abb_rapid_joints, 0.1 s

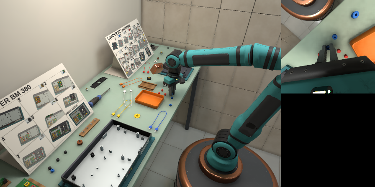R joints -21 -21 128 0 72 19, 407 131 863, 0 0 -100, -3 100 0, 12. Base. Camera -303 898 1613, 64 -49 -59, -60 -80 0
MoveAbsJ [-20.8,-20.6,128.5,-0.1,72.1,19.4], vmax, fine, tool0;
g_MoveTo 12.0;
Set_base [0.0,0.0,0.0];

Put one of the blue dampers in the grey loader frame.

MoveAbsJ [-20.8,-20.7,128.0,-0.1,72.7,19.4], vmax, fine, tool0;
g_MoveTo 0.0;
